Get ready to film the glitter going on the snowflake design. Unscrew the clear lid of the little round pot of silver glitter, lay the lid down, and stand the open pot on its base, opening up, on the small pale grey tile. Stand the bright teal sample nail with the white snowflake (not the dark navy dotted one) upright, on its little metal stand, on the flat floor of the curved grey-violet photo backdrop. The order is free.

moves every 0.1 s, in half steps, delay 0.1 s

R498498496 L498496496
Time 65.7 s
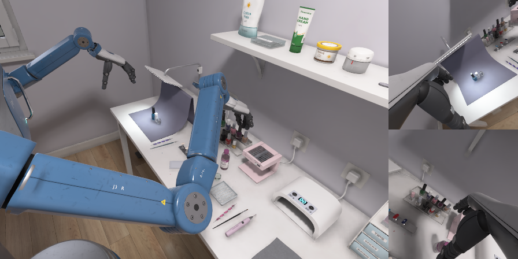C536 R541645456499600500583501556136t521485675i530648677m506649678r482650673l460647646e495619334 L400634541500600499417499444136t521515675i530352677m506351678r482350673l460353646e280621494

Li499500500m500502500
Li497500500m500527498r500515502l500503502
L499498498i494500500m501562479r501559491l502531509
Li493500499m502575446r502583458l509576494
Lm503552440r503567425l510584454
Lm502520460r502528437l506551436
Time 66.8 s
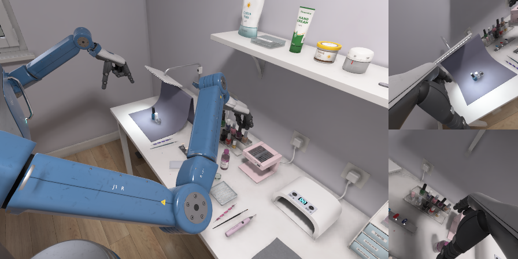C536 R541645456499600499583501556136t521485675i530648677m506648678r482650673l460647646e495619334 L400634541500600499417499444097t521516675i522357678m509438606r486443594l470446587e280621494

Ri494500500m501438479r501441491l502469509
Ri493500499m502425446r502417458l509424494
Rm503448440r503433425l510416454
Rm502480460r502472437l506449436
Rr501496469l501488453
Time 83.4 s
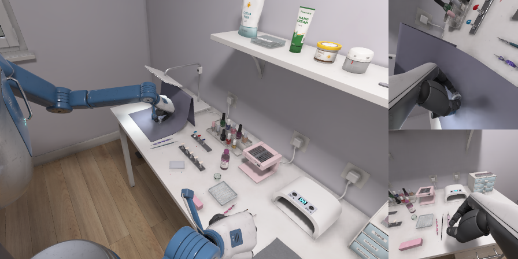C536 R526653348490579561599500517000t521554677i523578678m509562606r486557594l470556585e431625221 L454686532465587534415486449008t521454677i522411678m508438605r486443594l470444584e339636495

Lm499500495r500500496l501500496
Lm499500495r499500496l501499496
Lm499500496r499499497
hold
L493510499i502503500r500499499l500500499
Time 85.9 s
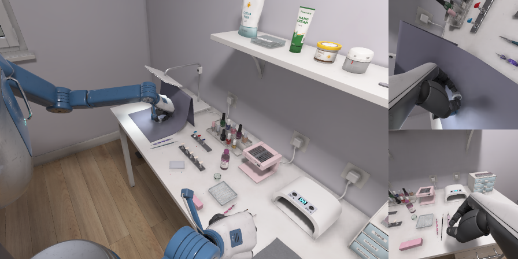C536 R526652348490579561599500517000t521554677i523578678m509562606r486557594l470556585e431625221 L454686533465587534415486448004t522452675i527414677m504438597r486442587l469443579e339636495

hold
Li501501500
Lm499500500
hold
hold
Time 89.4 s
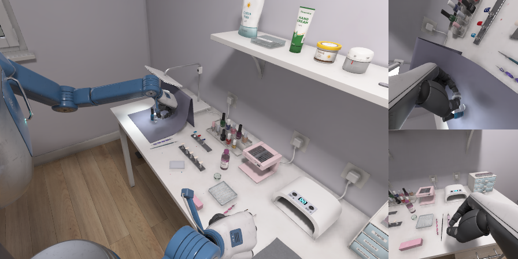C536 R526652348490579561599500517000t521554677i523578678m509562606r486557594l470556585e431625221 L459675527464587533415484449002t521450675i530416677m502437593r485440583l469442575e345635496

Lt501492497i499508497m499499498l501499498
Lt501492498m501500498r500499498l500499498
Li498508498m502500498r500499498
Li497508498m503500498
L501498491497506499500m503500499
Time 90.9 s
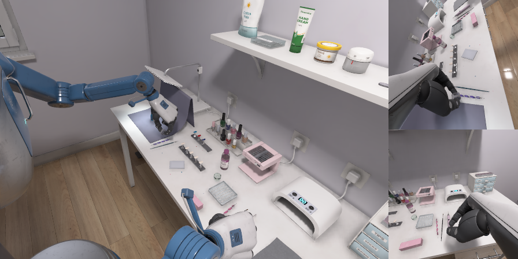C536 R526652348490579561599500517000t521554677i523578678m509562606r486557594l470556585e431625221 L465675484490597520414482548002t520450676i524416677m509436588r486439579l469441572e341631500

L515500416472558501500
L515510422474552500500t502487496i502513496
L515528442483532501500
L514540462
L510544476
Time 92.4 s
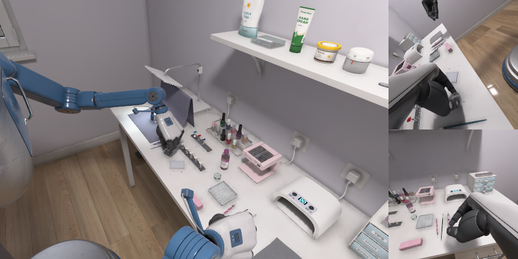C536 R526653348490579561599500517000t521554677i523578678m509562606r486557594l470556585e431625221 L471687464494600507437491577002t520450676i523416677m509436588r486439579l469441572e350636494

L497504499
L497506499
hold
L496506502
hold
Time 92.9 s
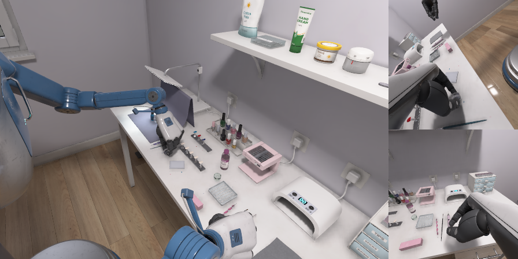C536 R526652348490579561599500517000t521554677i523578678m509562606r486557594l470556585e431625221 L471687464494600507437491577002t520450676i523416677m509436588r486439579l469441572e350636494

hold
hold
Lt502490497i501510497m500500502r500500501l500500501
Lt502501499i500500499m500502507r500503504l501501502
Lt501513501i499488501m500502512r500501507l501502506
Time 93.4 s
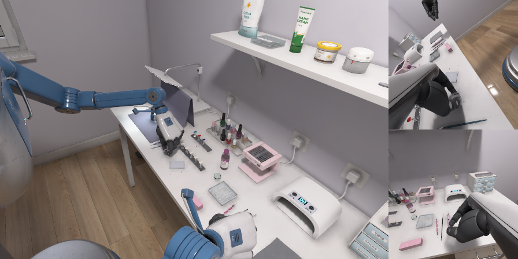C536 R526653348490579561599500517000t521554677i523578678m509562606r486557594l470556585e431625221 L471687464494600507437491577003t520450676i522416677m509437591r486440581l469441573e350636494

Lt501517501i499484501m499501513r500502508l501502507
Lt500515501i499486501r500501505
L497500499t500507500i499488500m500500503r500500503
Li499491500m500500502r500500503l500500502
Li499492501r500500503l500500502
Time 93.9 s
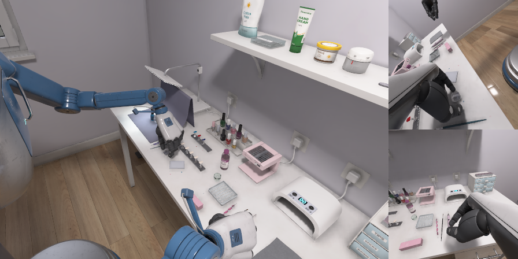C536 R526652348490579561599500517000t521554677i523578678m509562606r486557594l470556585e431625221 L471687464495600507437491577027t521467676i522400677m509438605r486442591l469443581e350636494

Lr500500503l500500502
Li499495501r500501502l501500502
Lr500501502
Li499497501l501501501
Li499498501
L497492499l500501501
L497472499
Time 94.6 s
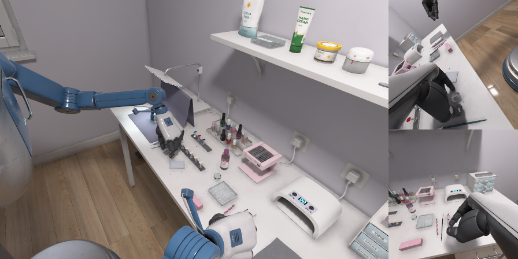C536 R526653348490579561599500517000t521554677i523578678m509562606r486557594l470556585e431625221 L471687464495600507437491577029t521468676i521397679m509438605r486443594l470444584e350636494

L496460502497490499500i499501500
L496462502493472499500i500503499l501500500
L493478503488454498500i500504499
L493488503484440498500
L493494503481432497500
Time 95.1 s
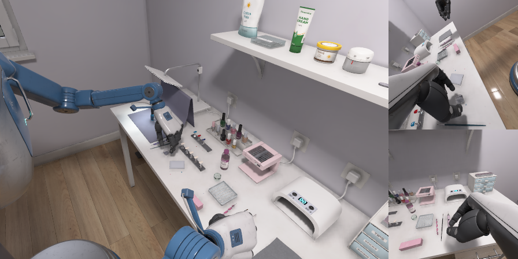C536 R526652348490579561599500517000t521554677i523578678m509562606r486557594l470556585e431625221 L470680464494600499420496559028t521468676i521399678m509438605r486443594l470445584e343638493

L493496503481430497500i500501500e446542459
L492496501483430496500e449546450
L492496501483430496500e455546443
L491496499483430496500e463548435
L489498500483430496500e471550423
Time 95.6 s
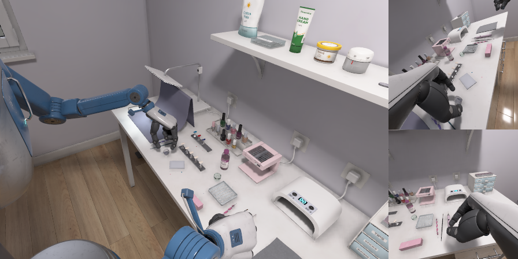C536 R526652348490579561599500517000t521554677i523578678m509562606r486557594l470556585e431625221 L469678464503598480400503498028t521468676i521399678m509438605r486443594l470445584e330649480

L488498498484430498500
L488498498484428498500
L491498499487444499500
L495500498496474500500
L498500501501494502500
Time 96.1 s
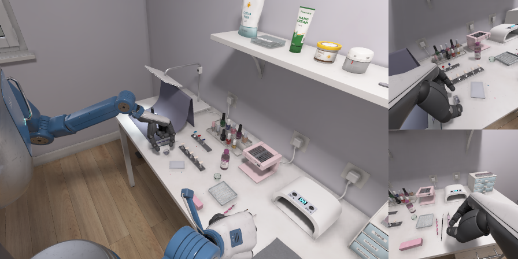C536 R526652348490579561599500517000t521554677i523578678m509562606r486557594l470556585e432625221 L468677463520594471417500444028t521468676i521399678m509438605r486443594l470445584e325660461

hold
L498498501
L501506502
L506522508
L506530510
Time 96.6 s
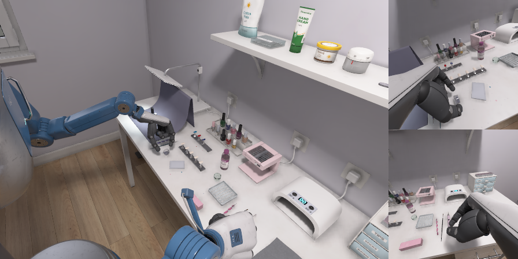C536 R526652348490579561599500517000t521554677i523578678m509562606r486557594l470556585e431625221 L469679464519594472417500444028t521468676i521399678m509438605r486443594l470445584e326660461

L503528507
L500526504
L498524501
L497518499
hold
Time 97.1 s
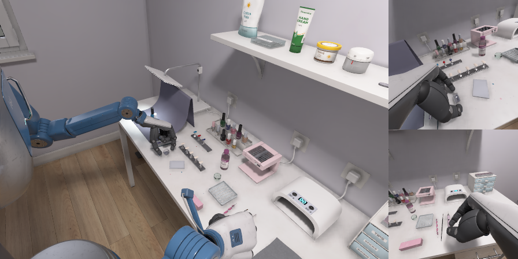C536 R526652348490579561599500517000t521554677i523578678m509562606r486557594l470556585e431625221 L470687465519594471417500444028t521468676i521399678m509438605r486443594l470445584e325661459

hold
hold
L498498501
hold
L499498503
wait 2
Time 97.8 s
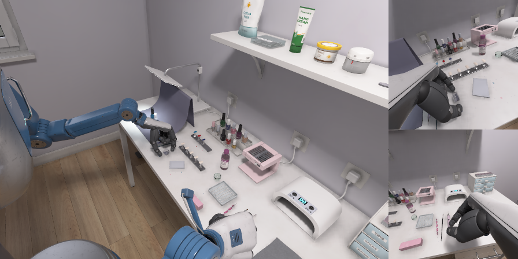C536 R526652348490579561599500517000t521554677i523578678m509562606r486557594l470556585e431625221 L470687465519594472417500444028t521468676i521399678m509438605r486443594l470445584e325661459

hold
Lt500497500i500503500
Lt500494500i500507500
Lt500491500i500510500
Lt500490500i500511500
Lt501500500i500502500
Lt501495499i501506498m500500498r500500498l500500499
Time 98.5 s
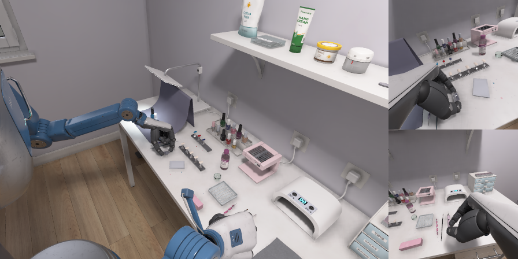C536 R526652348490579561599500517000t521554677i523578678m509562606r486557594l470556585e431625221 L470687465519594472417500444015t521459677i522409679m509438605r486443594l470445584e325661459

Lt501490497i502511496m500500495r500500496l501500496
Lt501486496i502513496r500500496
Lm500500495r500500496l501499496
Li501512497m500500496r500500496l501499496
Lm500500496r500500496
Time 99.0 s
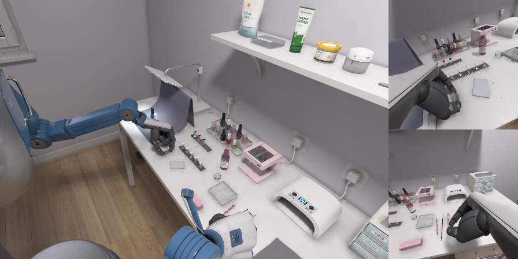C536 R526652348490579561599500517000t521554677i523578678m509562606r486557594l470556585e431625221 L470687465519594472417500444012t522458676i522411677m509438598r486443588l470444579e325661459

Lm500500496r500499496l500499497
Lt501487497i502513496m500500496r500499496l500499497
Lm500500496r500499496l500499497
Lm500500496r499499497l500499497
hold
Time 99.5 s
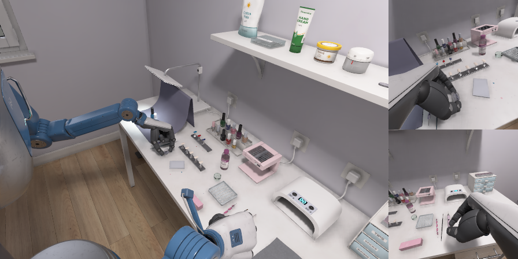C536 R526653348490579561599500517000t521554677i523578678m509562606r486557594l470556585e431625221 L470687465519594472417500444012t522458676i522411677m509438592r486442582l470442574e325661459

Lm500499497r499498498l500499498
hold
hold
L497474499m500499500r500498499
L499452498
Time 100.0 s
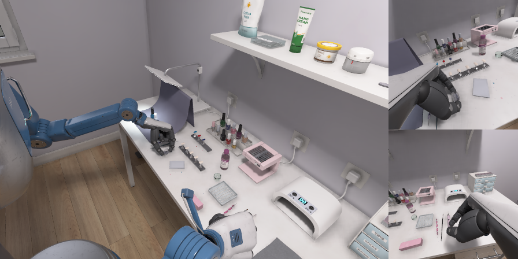C536 R526653348490579561599500517000t521554677i523578678m509562606r486557594l470556585e431625221 L470684465520594472417500443011t522457676i522412677m509436589r486439580l469441572e325661459

L502446495502500499500
L506456482507504501500
L518468456521514504500
L532480431538522508500
L538492415545526510500
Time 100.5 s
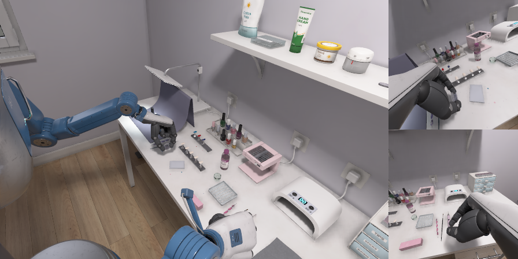C536 R526653348490579561599500516000t521554677i523578678m509562606r486557594l470556585e431625221 L475676455514598489412508454011t522457676i522412677m509436589r486439579l469441572e334660461

L541494410545528510500
L540496408545530510500
L538498409545530510500
L538500409544528508500
L538498409544528508500e577490483
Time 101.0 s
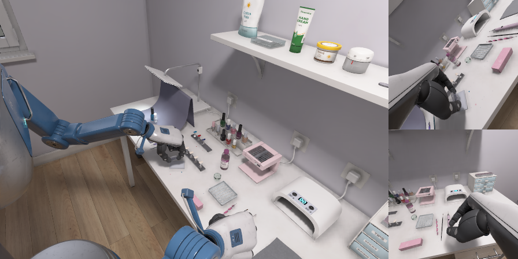C536 R526653348490579561599500517000t521554677i523578678m509562606r486557594l470556585e432625221 L484675435509596525403514480011t522457676i522412677m509436589r486439579l469441572e353659457

L538500409544528508500e579488482
L536500409544528508500e579486476
L536502409542528508500e577486471
L537500411542528508500e578482468
L535502412542528508500
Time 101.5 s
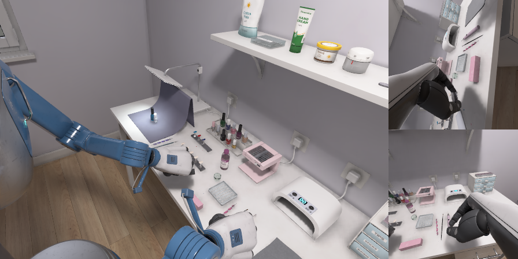C536 R526653348490579561599500517000t521554677i523578678m509562606r486557594l470556585e432625221 L494675412513578561401509511011t522457676i522412677m509436589r486439579l469441572e374656449

L534504415542528508500
L529510429528520506500
L524514447514512503500
L521516461e529492475
L519516468e531486487
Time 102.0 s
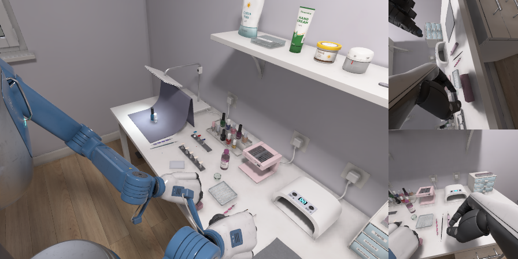C536 R526653348490579561599500517000t521554677i523578678m509562606r486557594l470556585e432625221 L503678395520562576404500526011t522457676i522412677m509436589r486439579l469441572e387652439

L510510483e523488497
L502504495
hold
hold
hold
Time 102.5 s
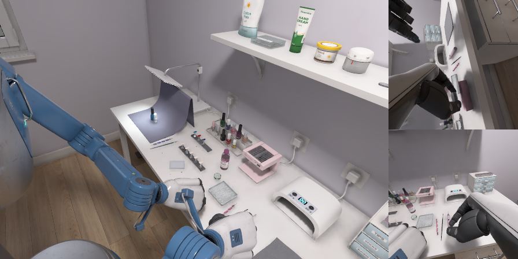C536 R526652348490579561599500517000t521554677i523578678m509562606r486557594l470556585e432625221 L504679393521563575404500527011t522457676i522412677m509436589r486439579l469441572e389651439

hold
hold
L497504499e508494503
L496512500e510490509
L496516500e513488510
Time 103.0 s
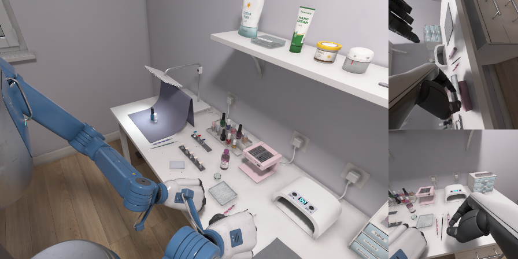C536 R526652348490579561599500517000t521554677i523578678m509562606r486557594l470556585e432625221 L504681393521563575404500527011t522457676i522412677m509436589r486439579l469441572e390650440

L496516500e513490510
hold
L496504502500500500500t502489498i501511498
Lt503488497i502512497
hold
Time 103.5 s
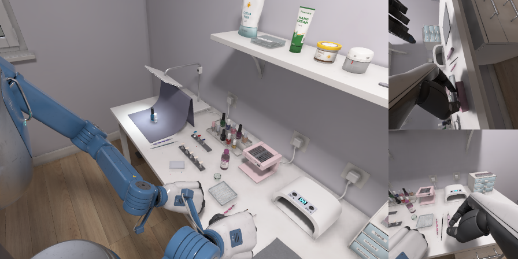C536 R526652348490579561599500517000t521554677i523578678m509562606r486557594l470556585e432625221 L504683393521563575404500527011t519456676i522411678m509436589r486439579l469441572e392649442

Li502513496
hold
hold
Lt502493498i501507498
Lt500499500i500501500
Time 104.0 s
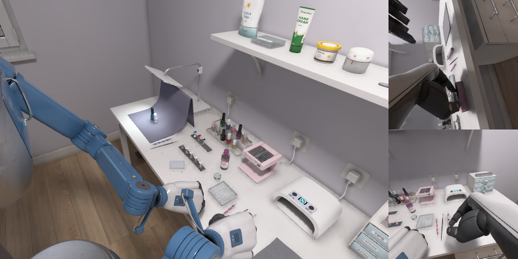C536 R526653348490579561599500517000t521554677i523578678m509562606r486557594l470556585e432625221 L504683393521563575404500527011t519456676i522412677m509436589r486439579l469441572e392649442

Lt500501500i500499500
hold
L499500503t501501500i500499500
Li500498500
Lt501504500i500494500
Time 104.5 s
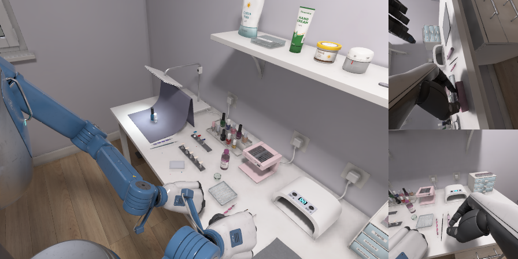C536 R526652348490579561599500517000t521554677i523578678m509562606r486557594l470556585e432625221 L504683393521563575404500527014t518459676i522411677m509436589r486439579l469441572e392649442

Lt503507500i500490500m500503505r500502506l501502505
Lt503508501i499489501m500504508r500502505l500502504
Lt504507501i499492501m500501512r500503509l501502508
Lt505506501i499499500m500500509r500500505l500501504
Lt506505501i500502500m499499507r500499505
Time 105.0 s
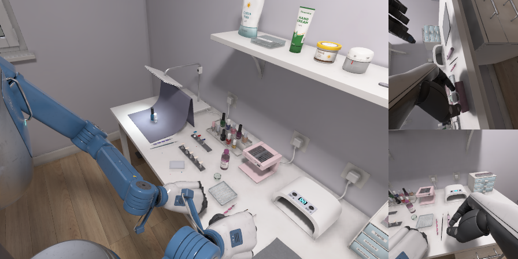C536 R526652348490579561599500517000t521554677i523578678m509562606r486557594l470556585e432625221 L504683393521563575404500527027t521467676i521399678m509439601r486442589l469444580e392649442

Lt502500500i500503500r500500503l500500502
Lt499497500r500500503
L497494499t498496500m500499501r500501502l501500502
L497492499r500501502l501500502
L498490501l501500502
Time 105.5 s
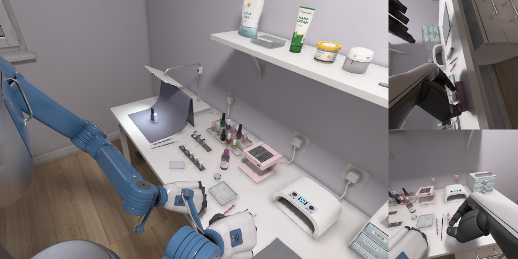C536 R526652348490579561599500517000t521554677i523578678m509562606r486557594l470556585e432625221 L504683393521563575404500527025t522465677i521401678m509438605r486442593l470444582e392649442

L498490501m500500501l500500502
L496486502l500501502
L496482502
L498478501
L498476501
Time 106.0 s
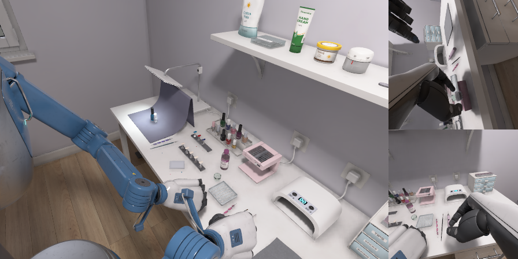C536 R526652348490579561599500517000t521554677i523578678m509562606r486557594l470556585e432625221 L504679393521563575404500527024t522465677i521401678m509439605r486443594l469445585e392648442

L497480499
L497488499
hold
hold
hold
L499492507476498504500t500497500i500503500
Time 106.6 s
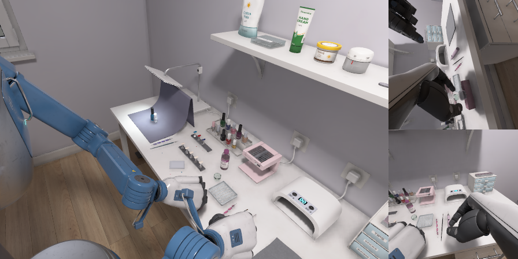C536 R526653348490579561599500517000t521554677i523578678m509562606r486557594l470556585e432625221 L504677393521563575404500527024t522465677i521401678m509439605r486443594l469445585e393648442

L500488515451496507500t500495500i500505500e478506520
L502484521441494509500t500495500e473508524
L502486521441494509500t500496500i500505500e472510520
L502488521441494509500t500496500i500505500
R494500502500502500500 L500490522440494507500t500496500i500505500
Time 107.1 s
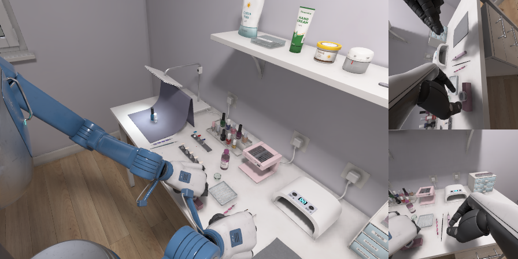C536 R526652348490579561599500517000t521554677i523578678m509562606r486557594l470556585e431625221 L504676395512590542403502522015t522459677i522407678m509439605r486443594l469445585e386650447

R477510518500508500500 L500490522438494508500t499496500i500505500
R456520535500514500500 L501492523438494508500t499496500i500505500
R447524544500516500500 L501492523440494507500t499496500i500506500e475506517
R447524546500516500500 L500496522440494507500t500495500i500506500e479494543
R447526546500516500500 L501498523441494509500t500495500i500506500e480482562
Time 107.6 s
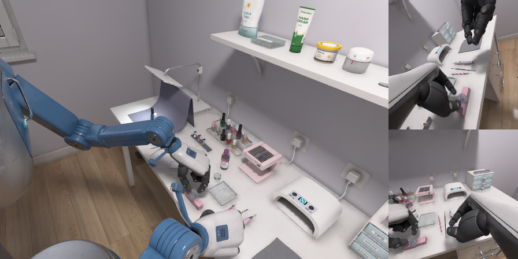C536 R517658357497579562600500505000t521554677i523578678m509562606r486557594l470556585e422639231 L505675397500599483401503515003t521452677i522416678m509438605r486443594l469445585e378652454

R447526546500516500500 L501498523439494510500t501495500i501505500e480480562
R450526547500516500500 L502498521438494508500t500498500i500502500e479480559
R454526547500516500500 L499502520442494507500t500494498i501507498m500500499r500500499l501499499e478492535
R464522545500510500500 L500502515463496504500t500499500i500501500m500499500r500501500l501500500
R476518540500506500500 L499504507t500498499i500503499r500501500
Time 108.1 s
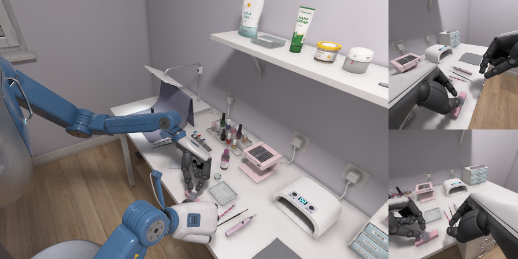C536 R506665368505579562600500491000t521554677i523578678m509562606r486557594l470556585e406654249 L505674399494581441401500511000t521445676i523423678m509438605r486443593l470444584e373649465

R485518537 Lt501494498i501506498m500500497r500500497l500500497
R489518537 L497500499500498500500t500500501i500498500m500501500r500499500l500499500
R492516538 Ll500500501
R493518540 Lm500500502r500500502
R494516539
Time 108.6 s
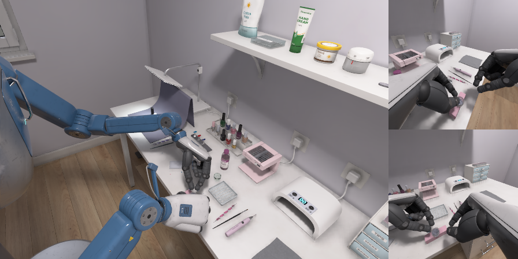C536 R504671379506579561599500490000t521554677i523578678m509562606r486557594l470556585e404659260 L505674399494579439400500510000t521446677i523421678m509439605r486443594l470445585e373649465

R493516540e507516534
R494516537
R494514537
R495508524
hold
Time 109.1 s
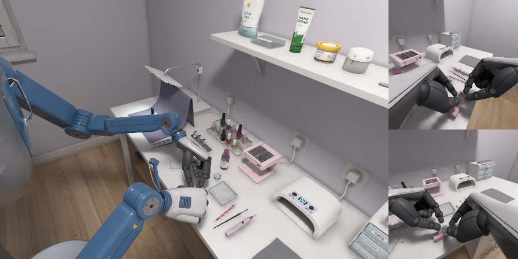C536 R503675388506579561599501490000t521554677i523578678m509562606r486557594l470556585e405663268 L505674399494579439400500510000t521446677i523421678m509438605r486443594l470445585e373649465

hold
hold
hold
hold
R500498500
hold
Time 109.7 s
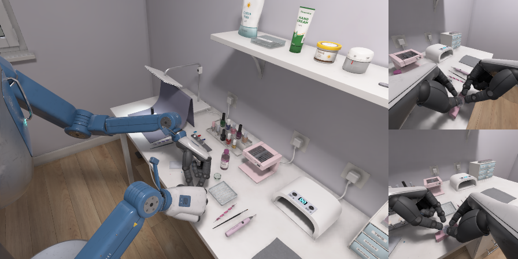C536 R503675388506579561599500490000t521554677i523578678m509562606r486557594l470556585e405663268 L505675399494579439400500510000t521446677i523421678m509438605r486443594l470445585e373649465

hold
R497498499
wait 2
R498504510 L495510493
R498512516 L492522486
R499516513 L493524488
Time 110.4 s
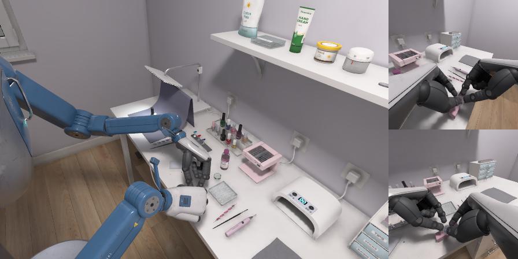C536 R503677390506579561599500490000t521554677i523578678m509562606r486557594l470556585e404663269 L504678398494579439400500510000t521446677i523421678m509438605r486443594l470445585e372650464

R498514505 L496514495
R496514502 L497514497
R496522502 L497520497t499500499i500501500
R496528502 L497528497
R497534503 L497534497t498499499
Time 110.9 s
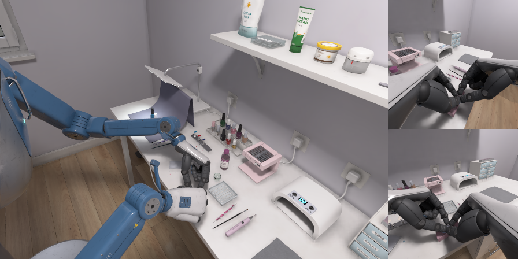C536 R503679390507578562600499490000t523555677i523580679m509562606r486557594l470556585e403663269 L505679398495579439400501510000t523447677i523421678m509438605r486443594l470445585e372650463

R497536503
Ri499498499 L496534495t498494499i500504499m500500499r500500499l500500499
Rt497499500i499497499 Lt499490497i501509497m500501495r500500496l501500496
Lt499486496i502512496l501499496
Rt496498500i499496499 Lt499487496m500500495r500500496l501499496
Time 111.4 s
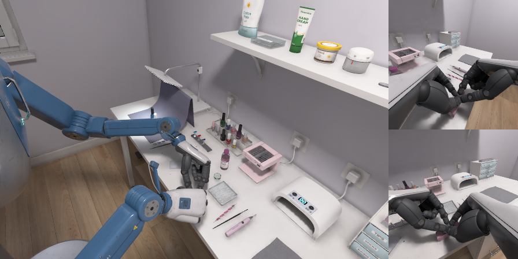C536 R503679390507577563600499490000t523555677i523581679m509562606r486557594l470556585e403663269 L505679398495579438401501510000t524447677i524421678m509439601r486443590l470444582e373650463

Li501511496m500500495r500500496l501499496
R498534505t495499500i499496499 Lt498488496i501510496r500500496
L495532493t498489497m500500496r500499496l500499497
R500532504494494502500t495499500 L493532494501492502500m500500496r499499496l500499497
R502532504494480502500i500496498 L489532494501478502500t498486496i501513496m500500496r499499496l500499497
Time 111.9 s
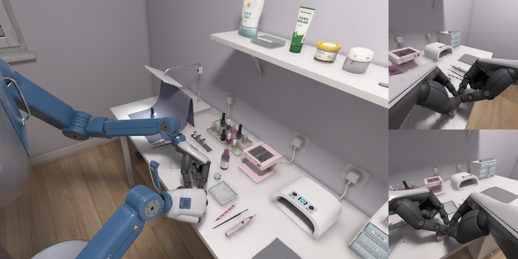C536 R504679390505578563600499494000t523554676i523579679m509562606r486557594l470556585e405663268 L505679398497578438400501507000t525447677i524421678m509439594r486442583l470442576e372651463

R504534505494470502500e577468440 L486532493501468502500t498485495i501514495m500499496r499499497l500499497
R504534505497466503500t494500500e590460435 L486532493503464501500m500499497r500499497e447534466
R504532505496464502500t497501500 L486532493502462504500t499487496i501512496m500499497r500498498l500499498e451528475
R504532505496464502500t498507498i501492498m500500497r500501497l500500498 L487534490502462504500e455526471
R502532506496464502500t499512496i502487496m500499495r500500496l501500496 L487534490501464502500t499488496i501511496m500499499r499498499
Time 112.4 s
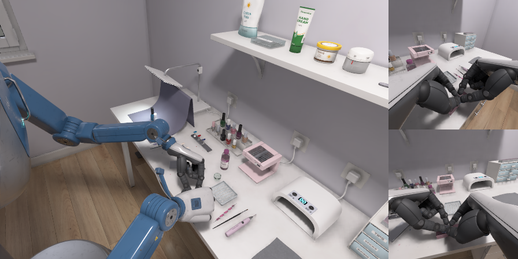C536 R505679390485578561597499525000t524553676i523579678m509562604r486557592l470556583e429651251 L503679398516578440403501476000t523446676i523421678m509437589r486440580l469441572e361657458

R503532507496464502500t499514495i502485495r500500496 L487534490501464502500t499489497r499498499e459536437
R501532508496464502500t499513496i502486495m500500495r500500496l501501496 L489534489502462504500i501510497e465530441
R501532508496466502500t499513496i502487496m500500495r500500496l501501496 L489534489502462504500e471524451
R499534507498466501500i502488496m500500496r500501496 L488534488502462504500e475520454
R499534507498466501500t499512496m500500496r500501496l500501497 L490534487502464504500t499490497i501509497e479522444
